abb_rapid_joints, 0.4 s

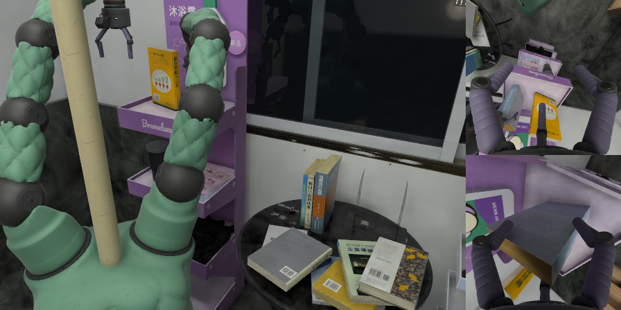R joints 1 7 22 65 -38 54 -89, 657 -369 549, 52 -24 -82, -85 -17 -49, 100. L joints -41 42 -6 45 -16 111 37, 491 -72 661, 0 0 -100, 0 100 0, 102. Torso joints 249. Camera -766 -97 875, 87 -24 -42, -27 -96 0
T_ROB_R: MoveAbsJ [1.5,7.1,22.4,65.4,-37.7,53.6,-89.2], vmax, fine, tool0;
T_ROB_R: g_MoveTo 99.8;
T_ROB_L: MoveAbsJ [-41.0,42.1,-5.6,45.4,-16.1,110.8,37.0], vmax, fine, tool0;
T_ROB_L: g_MoveTo 102.0;
Set_torso [248.7];

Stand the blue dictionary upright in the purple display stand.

T_ROB_R: MoveAbsJ [-1.4,3.3,21.0,66.9,-37.5,58.5,-89.4], vmax, fine, tool0;
